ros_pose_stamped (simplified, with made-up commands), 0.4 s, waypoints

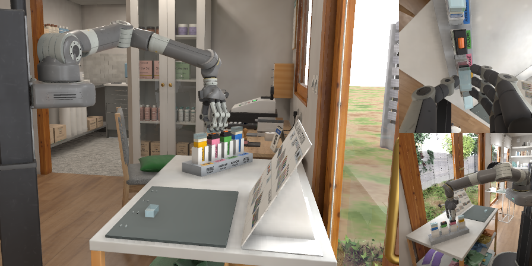R 661 22 179, -1 -20 -98, 25 -95 19, 22, tips 0 -24 175, 30 18 178, 0 22 178, -30 21 177. Base. Camera -69 -1455 438, 41 90 -17, 91 -41 1
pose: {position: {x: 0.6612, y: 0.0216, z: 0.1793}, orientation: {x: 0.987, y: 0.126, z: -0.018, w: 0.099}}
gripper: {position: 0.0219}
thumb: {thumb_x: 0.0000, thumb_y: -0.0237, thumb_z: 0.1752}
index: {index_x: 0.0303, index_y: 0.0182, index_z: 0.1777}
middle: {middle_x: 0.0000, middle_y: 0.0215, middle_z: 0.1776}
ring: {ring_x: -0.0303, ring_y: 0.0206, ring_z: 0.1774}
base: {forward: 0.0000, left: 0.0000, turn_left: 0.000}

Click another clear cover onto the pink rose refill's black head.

pose: {position: {x: 0.6586, y: 0.0161, z: 0.1739}, orientation: {x: 0.989, y: 0.127, z: -0.011, w: 0.075}}
gripper: {position: 0.0064}
thumb: {thumb_x: 0.0000, thumb_y: -0.0100, thumb_z: 0.1706}
index: {index_x: 0.0303, index_y: 0.0111, index_z: 0.1754}
middle: {middle_x: 0.0000, middle_y: 0.0127, middle_z: 0.1745}
ring: {ring_x: -0.0303, ring_y: 0.0145, ring_z: 0.1753}
